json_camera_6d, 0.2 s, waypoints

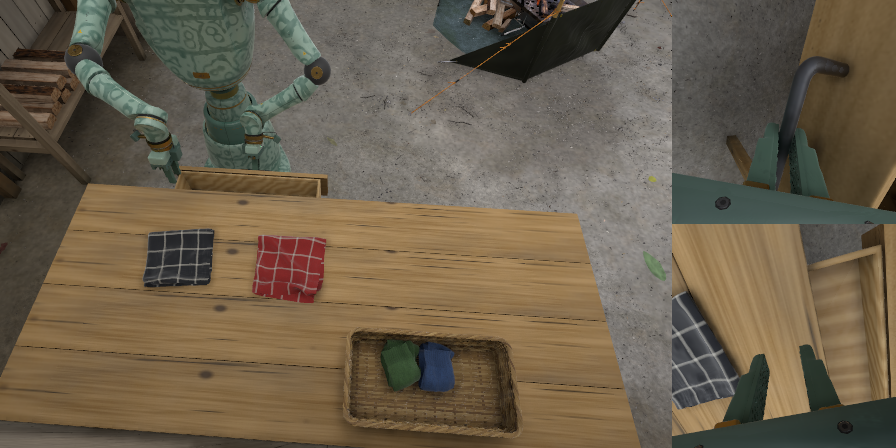R -512 -154 1211, -2 62 78, 9 -78 62, 30. L -309 -200 1486, -3 88 47, -4 47 -88, 12. Base. Camera 1900, 1 -48 -88
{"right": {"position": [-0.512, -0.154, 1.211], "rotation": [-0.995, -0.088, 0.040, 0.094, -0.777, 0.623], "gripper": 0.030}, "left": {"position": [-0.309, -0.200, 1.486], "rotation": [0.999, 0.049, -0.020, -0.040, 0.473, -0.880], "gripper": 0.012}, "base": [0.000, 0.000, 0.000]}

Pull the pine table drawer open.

{"right": {"position": [-0.513, -0.156, 1.210], "rotation": [-0.995, -0.094, 0.039, 0.098, -0.774, 0.625], "gripper": 0.030}, "left": {"position": [-0.310, -0.220, 1.498], "rotation": [0.999, 0.048, -0.021, -0.044, 0.531, -0.846], "gripper": 0.000}, "base": [0.000, 0.000, 0.000]}
